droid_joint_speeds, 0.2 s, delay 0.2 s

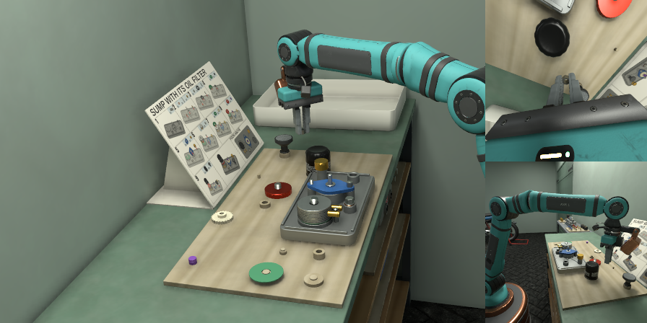R joints 39 18 74 0 87 18, 675 -490 124, 0 0 -100, 84 55 0, 12. Camera 385 1150 788, 25 -88 -41, -97 -23 -10

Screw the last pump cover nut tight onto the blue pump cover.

[-0.10, -0.16, 0.22, -0.01, -0.07, -1.75, 1.00]
